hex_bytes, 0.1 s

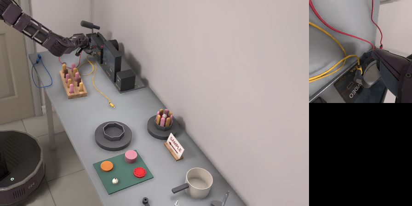R -236 1248 1889, 72 67 18, -51 34 79, 2, tips 16 27 90, 19 47 92, 5 38 53, -9 36 46, -19 36 42. Base. Camera 1295, 7 64 76, 99 -11 0

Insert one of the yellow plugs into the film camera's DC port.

7F380180E800800800FFF800800800800800800800800800800800800800800800800800800
